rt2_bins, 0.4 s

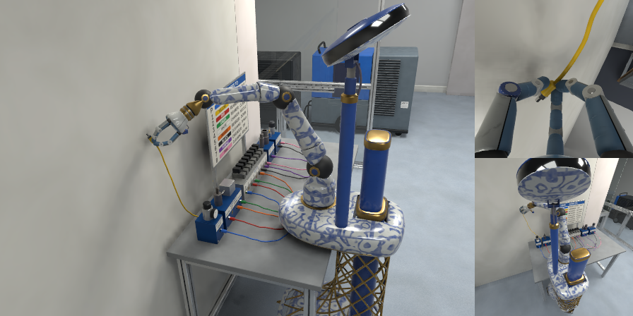R 631 342 1347, 58 66 -48, -75 66 0, 7, tips 0 -16 146, 7 8 144, -4 7 142. Base. Camera -193 1460 1928, 36 -82 -45, -93 -36 -7

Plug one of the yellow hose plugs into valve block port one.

0 128 128 172 147 111 113 237 128 128 128 128 128 128 128 128 128 128 128 128
